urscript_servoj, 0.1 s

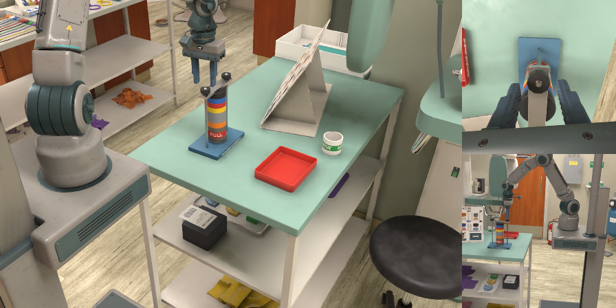R joints -31 29 -46 113 27 49 142, 512 -45 248, 0 0 -100, -15 99 0, 42. Torso joints 604. Base. Camera -455 -750 820, 69 44 -57, 54 -84 0
servoj([-0.5340, 0.5081, -0.7946, 1.9654, 0.4700, 0.8603, 2.4747])
rq_move(158)
set_torso([0.604])
set_base([0.000, 0.000, 0.0000])

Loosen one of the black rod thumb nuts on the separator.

servoj([-0.5286, 0.5440, -0.7892, 1.9850, 0.5182, 0.8231, 2.5222])
set_base([0.000, 0.000, -0.0001])
